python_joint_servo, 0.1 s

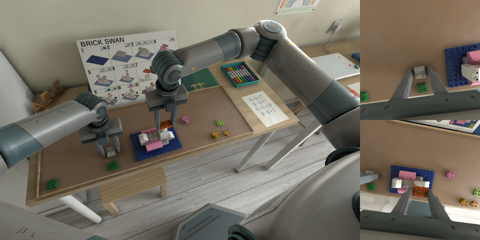R joints 97 8 -93 99 -84 87 100, 534 65 127, 0 1 -100, -14 -99 -1, 47. L joints 103 49 -118 110 91 -69 49, 575 281 32, 0 0 -100, -17 -99 0, 45. Torso joints 579. Camera 167 268 713, 49 -36 -80, -50 -86 8
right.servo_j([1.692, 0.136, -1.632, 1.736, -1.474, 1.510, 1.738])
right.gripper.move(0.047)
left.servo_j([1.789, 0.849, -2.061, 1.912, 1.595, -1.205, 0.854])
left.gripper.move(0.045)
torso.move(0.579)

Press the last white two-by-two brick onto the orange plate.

right.servo_j([1.683, 0.134, -1.639, 1.731, -1.478, 1.506, 1.735])
right.gripper.move(0.035)
left.servo_j([1.788, 0.847, -2.060, 1.909, 1.596, -1.205, 0.853])
left.gripper.move(0.020)
